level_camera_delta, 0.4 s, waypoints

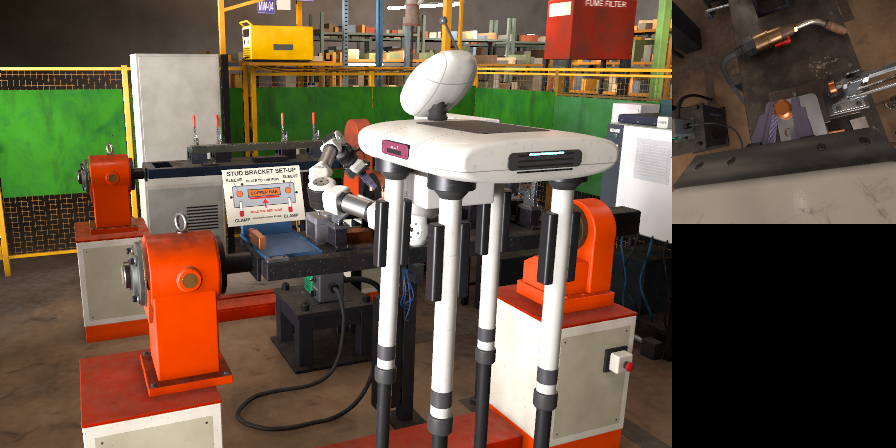R 136 433 2375, 64 74 20, 33 -2 -95, 21. Base. Camera 1602, 0 24 97, 100 0 0

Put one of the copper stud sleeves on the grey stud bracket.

R511533499500501500479 B500500500
